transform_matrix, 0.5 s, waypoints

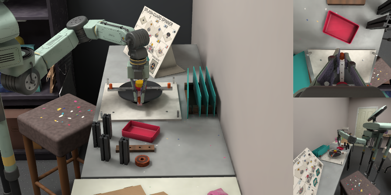R 633 -196 118, 0 0 -100, -87 50 0, 11. Base. Camera -73 -1501 908, 44 77 -47, 86 -50 -2
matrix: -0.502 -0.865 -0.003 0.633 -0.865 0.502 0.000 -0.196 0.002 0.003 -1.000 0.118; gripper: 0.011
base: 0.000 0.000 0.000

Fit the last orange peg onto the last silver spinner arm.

matrix: -0.501 -0.865 -0.001 0.666 -0.865 0.501 0.004 -0.139 -0.003 0.002 -1.000 0.102; gripper: 0.000
base: 0.001 0.000 0.000
